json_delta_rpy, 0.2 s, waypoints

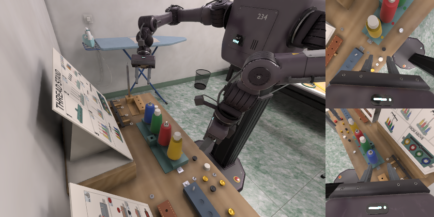R 513 -189 197, 31 59 -74, 89 -46 0, 43. L 444 196 137, 12 -17 -98, -83 -56 0, 39. Base. Camera 766 429 539, -42 -69 -60, -88 48 7

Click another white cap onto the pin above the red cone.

{"right": {"position": {"x": 0.2, "y": 0.2, "z": -0.3}}, "left": {"position": {"x": -20.7, "y": 17.8, "z": -37.9}, "rotation": {"roll": 0.2, "pitch": 0.5, "yaw": 6.8}}, "base": {"forward": -0.1, "left": -0.2, "turn_left": 0.0}}
